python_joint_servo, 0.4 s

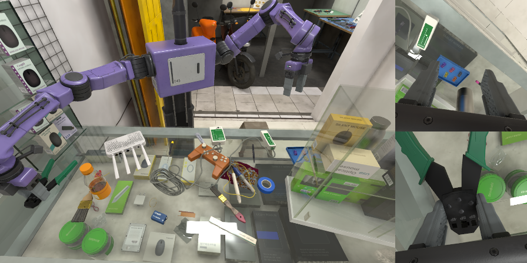R joints 105 63 61 35 -40 -106 32, 497 -685 1058, -1 0 -100, 49 87 0, 42. L joints 158 42 27 95 -25 -88 53, 530 320 1225, 18 1 -98, -4 100 0, 60. Torso joints 835. Base. Camera 989 -319 1608, -68 30 -67, 40 91 -1
right.servo_j([1.829, 1.097, 1.072, 0.607, -0.703, -1.843, 0.564])
right.gripper.move(0.042)
left.servo_j([2.764, 0.739, 0.464, 1.664, -0.445, -1.542, 0.917])
left.gripper.move(0.060)
torso.move(0.835)
base.move(0.000, 0.000, 0.000)

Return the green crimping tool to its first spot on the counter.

right.servo_j([1.706, 1.050, 1.064, 0.517, -0.664, -1.743, 0.470])
right.gripper.move(0.032)
left.servo_j([2.765, 0.742, 0.462, 1.666, -0.446, -1.542, 0.917])
